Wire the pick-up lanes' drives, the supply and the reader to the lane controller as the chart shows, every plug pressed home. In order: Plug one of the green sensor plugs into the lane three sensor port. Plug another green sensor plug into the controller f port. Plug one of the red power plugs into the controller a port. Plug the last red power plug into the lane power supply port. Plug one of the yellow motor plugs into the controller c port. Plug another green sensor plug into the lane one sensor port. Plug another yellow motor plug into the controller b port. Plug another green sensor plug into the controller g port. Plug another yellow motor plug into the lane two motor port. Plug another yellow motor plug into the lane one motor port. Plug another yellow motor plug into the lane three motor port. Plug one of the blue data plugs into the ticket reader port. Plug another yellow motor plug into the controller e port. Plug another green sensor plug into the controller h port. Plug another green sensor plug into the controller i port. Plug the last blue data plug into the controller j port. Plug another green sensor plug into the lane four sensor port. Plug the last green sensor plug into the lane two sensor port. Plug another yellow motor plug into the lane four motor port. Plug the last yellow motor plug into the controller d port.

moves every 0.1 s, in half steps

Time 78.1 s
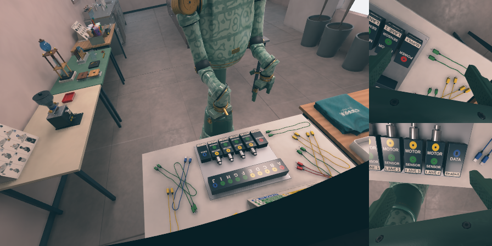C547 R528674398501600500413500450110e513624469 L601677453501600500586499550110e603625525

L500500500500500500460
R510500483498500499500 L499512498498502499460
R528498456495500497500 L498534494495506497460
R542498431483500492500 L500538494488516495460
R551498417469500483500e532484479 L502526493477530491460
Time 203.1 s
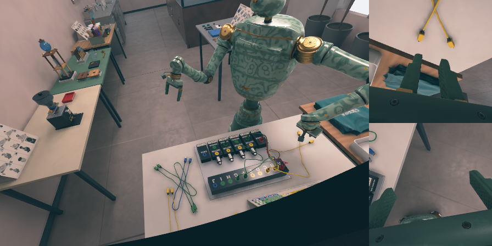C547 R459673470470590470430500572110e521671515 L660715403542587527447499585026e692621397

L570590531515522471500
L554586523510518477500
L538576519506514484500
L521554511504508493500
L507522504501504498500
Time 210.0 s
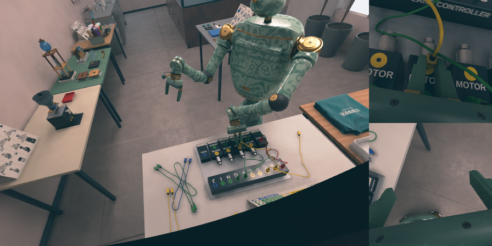C547 R459673470470591470430500572110e521671515 L563730401513565425401501483014e601650408

L502504501
L502508501
L502510501
L502510499
L502512499
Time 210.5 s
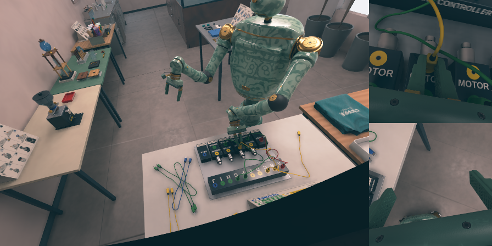C547 R459673470470590470430500572110e521671515 L563731401513565425401500483014e601651409

L502514499
L502516499
L502514499
L502514499
L502516499
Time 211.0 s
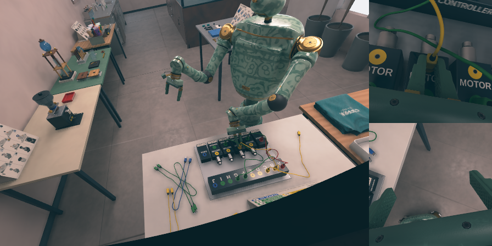C547 R459673470470590470430500572110e521671515 L563733401513564424401500483014e601652410

L499500498502500499500
hold
hold
hold
hold
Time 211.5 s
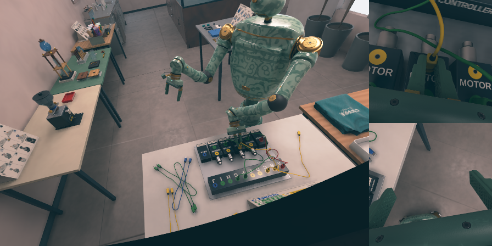C547 R459673470470590470430500572110e521671515 L563733401513565425401501483014e601652410

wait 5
L500500500500500500514
L500500500500500500512
hold
hold
hold
hold
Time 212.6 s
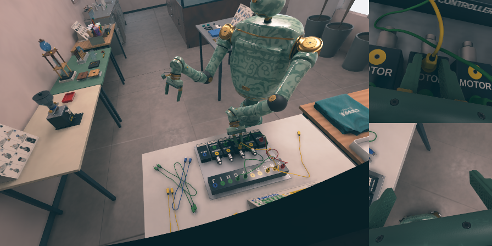C547 R459673470470591470430500572110e521671515 L563733401514565425401501483026e601652410

L500492506
L497468528502500501500
L501442543504502501500
L524422537515506502500
L553414521528512503500
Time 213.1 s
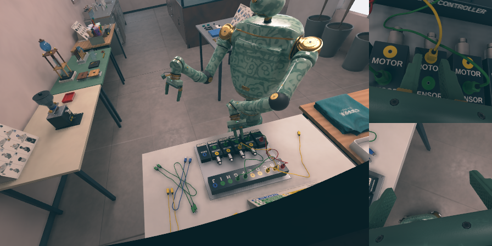C547 R458673470470591470430500572110e521671515 L564721408510569429401500486026e602645404

L581420510536516503500
L600436509540516502500
L610456511544516501500
L619472514547518498500
L621488514548520496500
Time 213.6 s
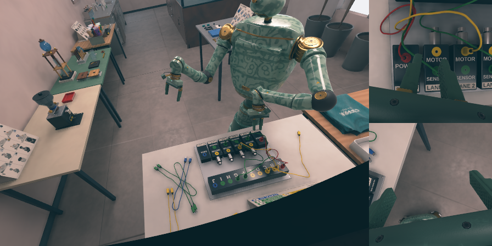C547 R459673470470591470430500572110e521671515 L591706412499592460400500503026e638632384

L621496514550520495500
L620498516550522495500
L618500517550522493500
L618500517549522491500
L618504515549520489500
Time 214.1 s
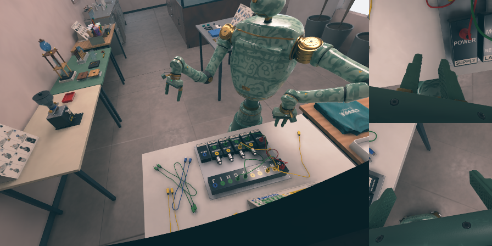C547 R459673470470590470430500572110e521671515 L624706416501600505403500524026e686622392

L618516515548520485500
L613532514547522484500
L605554514545520482500
L597576514543520483500
L580588512539518482500
